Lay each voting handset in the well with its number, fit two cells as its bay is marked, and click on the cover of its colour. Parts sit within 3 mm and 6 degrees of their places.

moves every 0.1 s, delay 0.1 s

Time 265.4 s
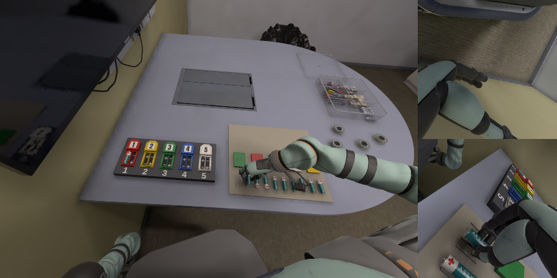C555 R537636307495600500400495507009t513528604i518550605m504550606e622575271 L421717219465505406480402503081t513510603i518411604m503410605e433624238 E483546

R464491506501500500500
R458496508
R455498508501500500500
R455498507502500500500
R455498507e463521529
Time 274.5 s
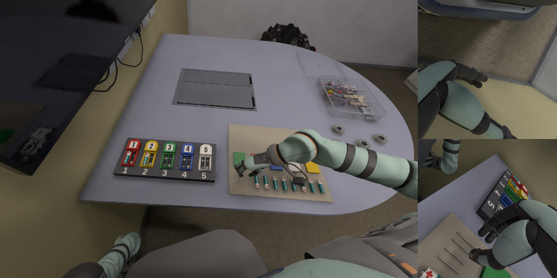C555 R537631308494600501400494506019t513523604i518555605m503555605e621576273 L421717219465505406480402503081t513510603i518411604m503410605e433624238 E483546

R525513494
R513514497
R504512498
R500506499
hold
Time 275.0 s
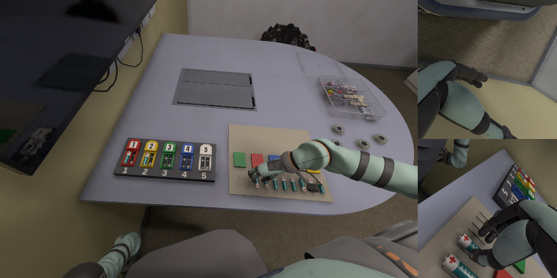C555 R546638307495600500400495506019t513523604i518555605m503555605e625570265 L421717219465505406480402503081t513510603i518411604m503410605e433624238 E483546

hold
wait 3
R498498499
hold
hold
hold
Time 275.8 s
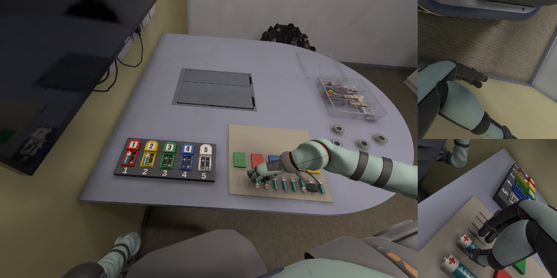C555 R546638307495600501400495506019t513523604i518555605m503555605e625571266 L421717219465505406480402503081t513510603i518411604m503410605e433624238 E483546

R501504499500501500500
R501509499
R500509499500501501500
R500506499
R500503499
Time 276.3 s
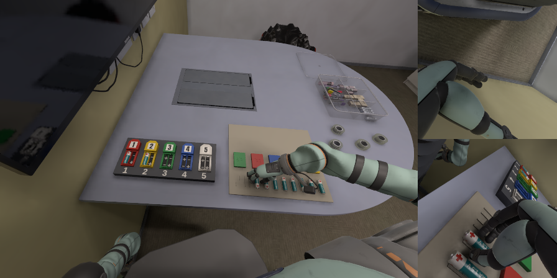C555 R546641307495600500400494507019t513523604i518555605m503555605e625573265 L421717219465505406480402503081t513510603i518411604m503410605e433624238 E483546

hold
hold
Rt500504500i500496500m500495500
hold
Rt500504500i500496500m500495500
R499500499t500505500i500495500
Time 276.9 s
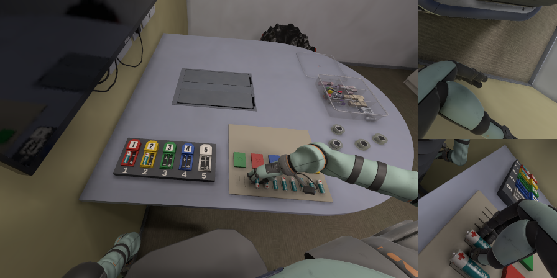C555 R546642307495600500400495507015t513524605i518552605m503552605e625574265 L421717219465505406480402503081t513510603i518411604m503410605e433624238 E483546

Rt500506500i499500500m500500499
Rt500507500i500501500
Rt500509499m500501500
Rt500510499
Rt500511499
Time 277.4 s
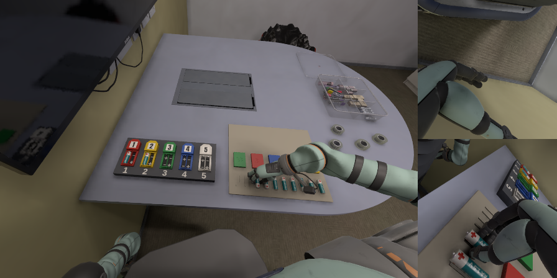C555 R546642307495600500400495507014t513526606i518552606m503552605e625574265 L421717219465505406480402503081t513510603i518411604m503410605e433624239 E483546

Rt500509498i500499500
Rt500512496i499495499m500498499
Rt501517494i499492497m500496498
Rt501518493i499490496m500495498
Ri500491497
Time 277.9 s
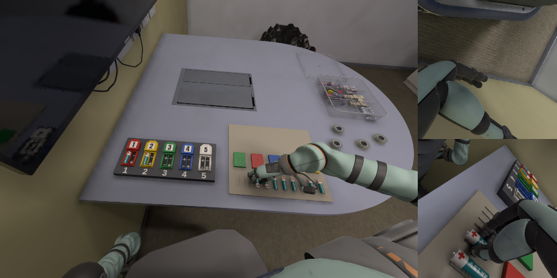C555 R546642307495600500400495507010t513529605i517551605m503551605e625574265 L421717219465505406480402503081t513510603i518411604m503410605e433624239 E483546

hold
hold
hold
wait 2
R499499499
R499495499
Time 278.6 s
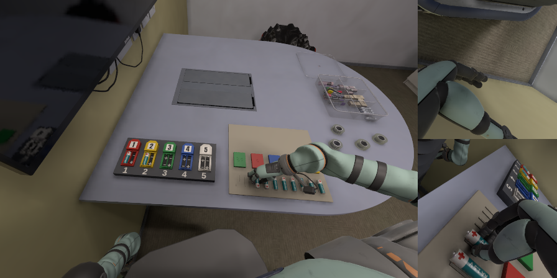C555 R546642307495600500400495507009t513529605i518551605m503551605e625574265 L421717219465505406480402503081t513510603i518411604m503410605e433624238 E483546

R499488499
R497480499
R492474500
R482477502
R469487504500500501500
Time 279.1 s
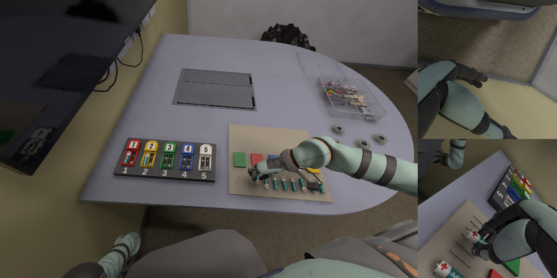C555 R544633307495600501400495507009t513530605i518551605m503552605e626570266 L421717219465505406480402503081t513510603i518411604m503410605e433624238 E483546

R460494506499500502500
R456497507499500503500
R455498507499500503500
R454498506
R454498506499500502500t502516495i499490496m501494498
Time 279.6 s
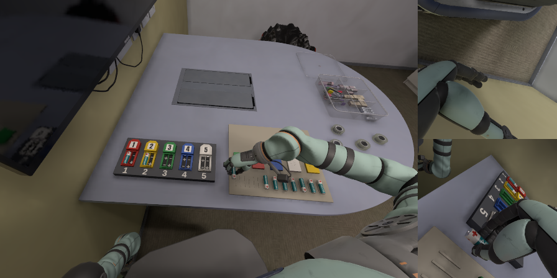C555 R521631311491600498401491507009t513530605i518551605m503552605e615584279 L421717219465505406480402503081t513510603i518411604m503410605e433624238 E483546

R455498507499500503500
R455498507e464520524
R455498507500500502500e463517523
R455498507500500503500e462516520
R455498506500500503500e461514517
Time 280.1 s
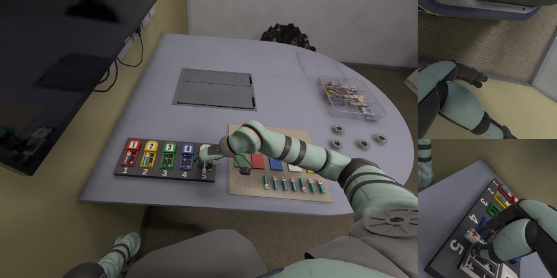C555 R497631315488599497401488507009t513529605i518550605m504551605e596597293 L421717219465505406480402503081t513510603i518411604m503410605e434624238 E483546

R456498506499501503500e460512516
R456499507
R456499507500500502500
R455498507500500503500
R455498508500500503500
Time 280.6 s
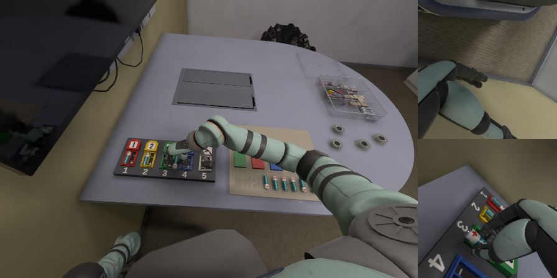C555 R472631319484599495402484508009t513529605i518550605m504551605e573602302 L421717219465505406480402503081t513510603i518411604m503410605e434624238 E483546

R456499507499501503500
R456499507499501503500
R457499507
R457499507500500503500
R458501508
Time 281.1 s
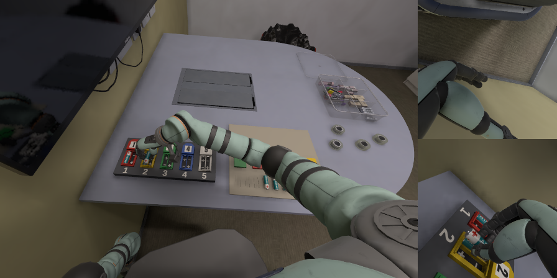C555 R447631323480598493402481508009t513529605i518550605m504551605e550603305 L421717219465505406480402503081t513510603i518411604m503410605e434624238 E483546

R466504507500501502500
R477508504500501502500
R488507502
R497503501
hold
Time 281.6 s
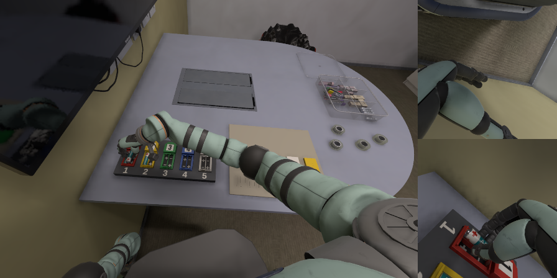C555 R433635326478597493403478508009t513529605i518550605m504551605e534601304 L421717219465505406479402503081t513510603i518411604m503410605e434624238 E483546

hold
hold
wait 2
R502499500
hold
hold
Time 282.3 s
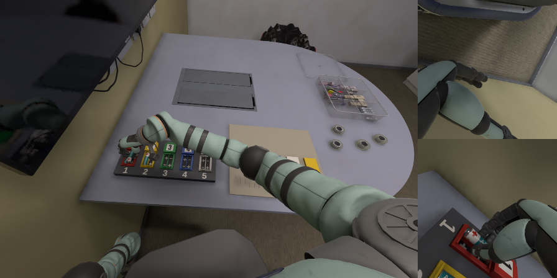C555 R433635326477597493403478509009t513529605i518550605m504551605e534601303 L421717219465505406480402503081t513510603i518411604m503410605e434624238 E483546

hold
R502499499500499501500
R502501499
R501501500500499500500
R501501501501499500500
R501500499505500500500
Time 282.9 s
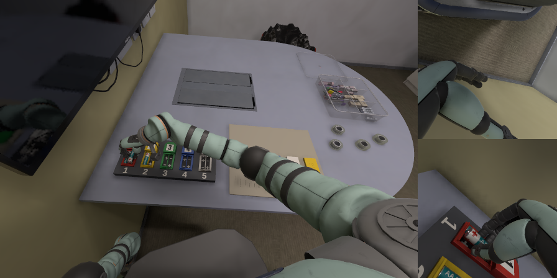C555 R433636326477597493403478507009t513529605i518550605m504551605e534601303 L421717219465505406480402503081t513510603i518411604m503410605e434624238 E483546

R501500497509500499500t502515495m500494497
R501500498507500500500
hold
hold
hold
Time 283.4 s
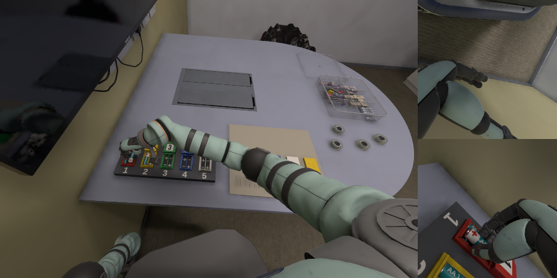C555 R433637327477597502403477505009t513529605i518550605m504551605e535602303 L421717219465505406480402503081t513510603i518411604m503410605e434624238 E483546

Rt501508498i500495499m500497499
Rt499500500i500499500m500500501
R500499499t500499500i500501500m500501500
Rt500499500i500502500m500502500
Rt500498499m500502499
Rt500497500i500503500m500503500
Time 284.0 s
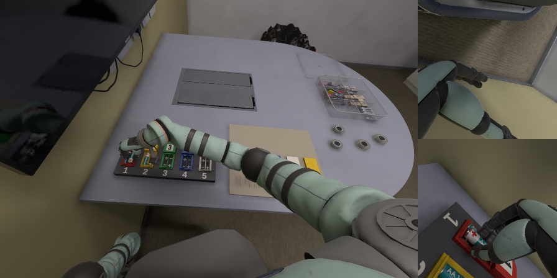C555 R433637326477597501403477505012t513527606i518552605m504552605e535602303 L421717219465505406480402503081t513510603i518411604m503410605e434624238 E483546

Rt500493499i500504500m500504500
Ri500503500m500503500
Rt500497499i499500500m500501500
Rt500501500i500499500m500499500
hold
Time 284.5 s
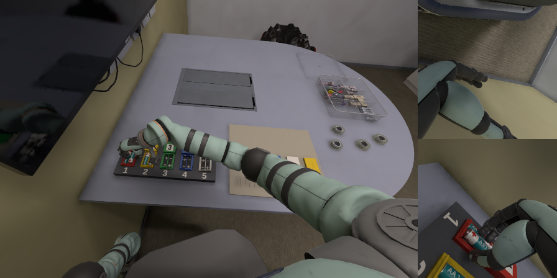C555 R433637326477597501403477505021t513522604i518555605m504556605e535602303 L421717219465505406480402503081t513510603i518411604m503410605e434624238 E483546

hold
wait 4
R501496499500500498500e498493505
R500492499499500495500
R503489499499500493500
R508490499499500492500
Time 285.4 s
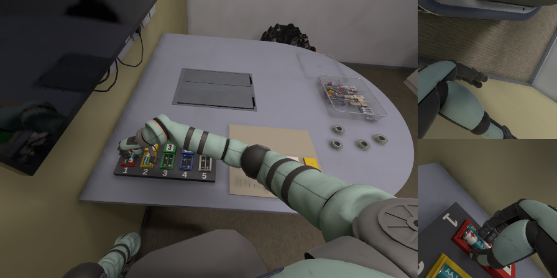C555 R433636326481598501402481505019t513523605i518555605m504555605e534600305 L421717219465505406480402502081t513510603i518411604m503410605e434624238 E483546

R509496499499500494500
R506506499
R503512499
R501513499
R502513499
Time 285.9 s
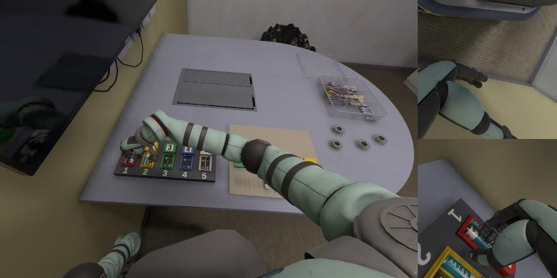C555 R436636326488599500401488505020t513523605i518556606m504556605e534598307 L421717219465505406480402502081t513510603i518411604m503410605e434624238 E483546

Rm500498501
Rm500498502
Ri499497499m500497502
hold
R503505500m500497503
R503499500i500497499m500497503
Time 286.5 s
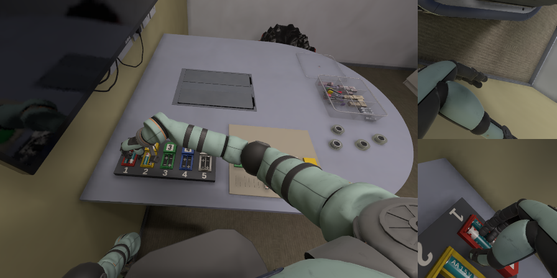C555 R436637327487599500401487505021t513523605i517556605m503557604e534599306 L421717219465505406480402502081t513510603i518411604m503410605e434624239 E483546

R507491499
R514483498i500499500m500496501
R525482495500500499500i500501501m500498499
R539489493m500501499
R549496491500500499500m500502499
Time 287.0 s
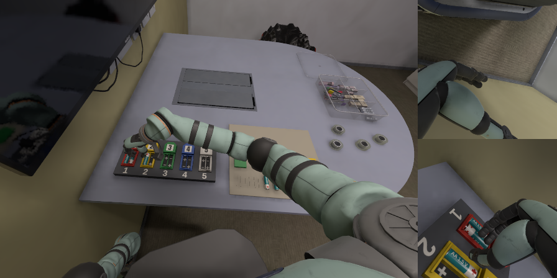C555 R442631325489599500401489506018t513523605i517554605m503553607e541598308 L421717218465505406479402503081t513510603i518411604m503410605e434624238 E483546

R554498490m500501499
R556499490499500499500
R556500490e554498492
R556500490500500499500
R557499490500500498500
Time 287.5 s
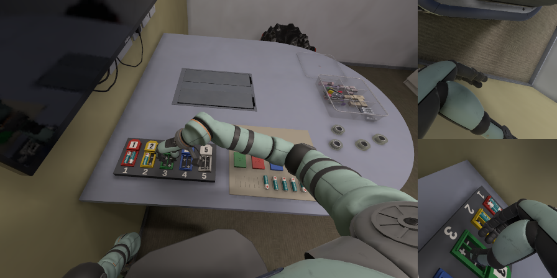C555 R470631320490599500401490506019t513523605i517555606m503555605e568600306 L421717219465505406480402503081t513510603i518411604m503410605e434624238 E483546

R556499490
R556500489
R556499489499500499500
R556499490499500498500e549476474
R556499490e547470472
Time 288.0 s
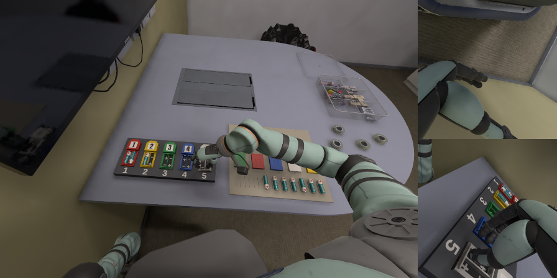C555 R501631315491600500401491506019t513523605i517555606m503555605e597595294 L421717219465505406480402503081t513510603i518411604m503410605e434624238 E483546

R556499490e544467469
R556500490500500499500
R556500490
R556499490500500498500
R554499491
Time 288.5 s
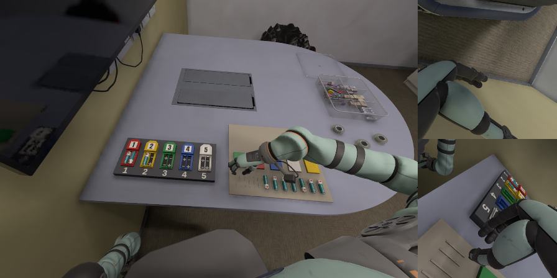C555 R532631310493600500400493506019t513523605i517555606m503555605e620576276 L421717219465505406480402503081t513510603i518411604m503410605e433624238 E483546

R547503492
R536510494
R523513496
R511513498
R503510499
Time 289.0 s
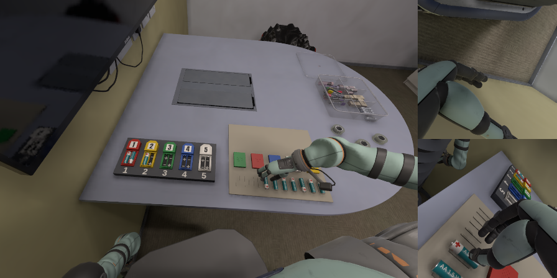C555 R554635306494600500400494506019t513523605i517555606m503555605e628562263 L421717219465505406480402503081t513510603i518411604m503410605e433624238 E483546

R500504499500500499500
hold
hold
hold
hold
R499498498
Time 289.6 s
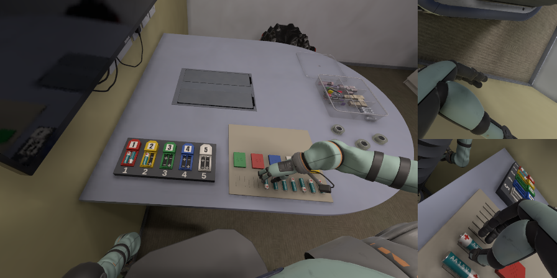C555 R555638306495600500400495506019t513523605i517555606m503555605e628563263 L421717219465505406480402503081t513510603i518411604m503410605e433624238 E483546

R498498498
hold
hold
hold
R499504499
R499509500501501499500
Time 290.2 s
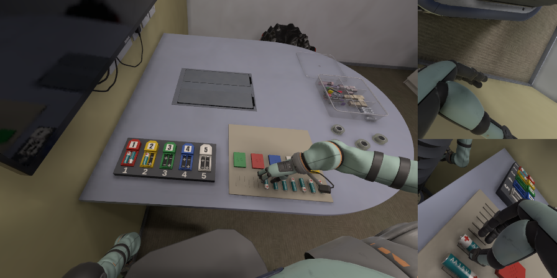C555 R554638306495600500400495506019t513523605i517555606m503555605e628563263 L421717219465505406480402503081t513510603i518411604m503410605e433624238 E483546

R500509500
R500506499500500500500
hold
hold
hold
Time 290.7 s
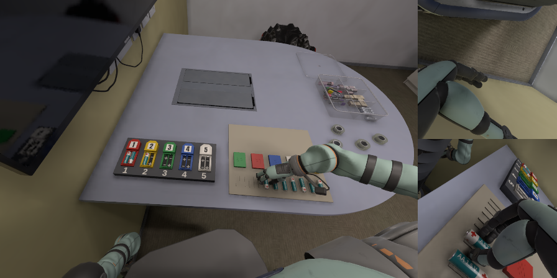C555 R554642306495600500400495507019t513523605i517555606m503555605e627567263 L421717219465505406480402503081t513510603i518411604m503410605e433624238 E483546

Rt500504500i500496500m500497500
R499500499t500506500i500494500m500495500
Ri500494500m500495500
Rt500508499i500494500m500495500
Rt500509499i500499500m500499500
hold
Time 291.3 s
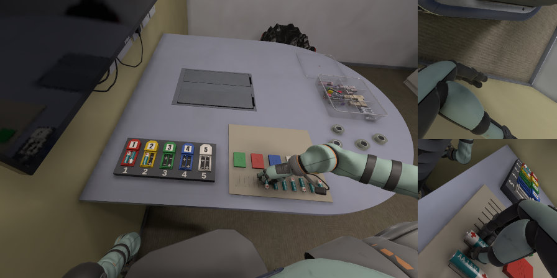C555 R554642306495600500400495507012t513525605i517550606m503550606e627567263 L421717219465505406480402503081t513510603i518411604m503410605e433624238 E483546

Rt500505498i500494498m500498499
Rt500510497i500490497m500495498
Rt501515495i500487496m500493498
Rt501517495i499488496
hold
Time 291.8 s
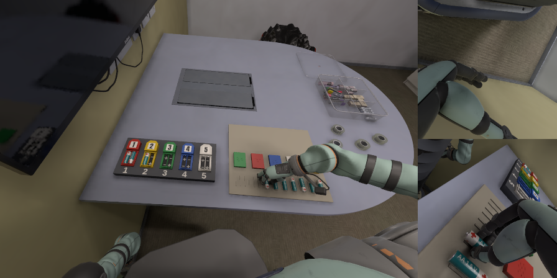C555 R554642306495600500400495507009t513526605i518548606m503549606e627567263 L421717219465505406480402503081t513510603i518411604m503410605e434624238 E483546

Rm501495497
Rt502517494
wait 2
R500499499
R500497499
R500492499
